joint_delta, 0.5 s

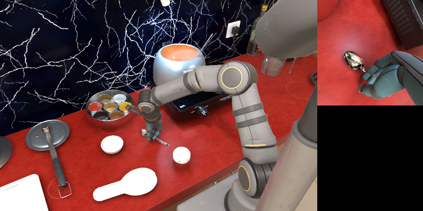R joints 19 41 46 101 -53 60 118, 481 101 21, -14 34 -93, 37 -85 -37, 8, tips 13 26 105, 17 47 104, 4 46 103. Torso joints 493. Camera -167 443 810, 66 -38 -65, -50 -86 0

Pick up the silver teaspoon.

R505495505501510502493515t500500500i501514503m499515506 T499
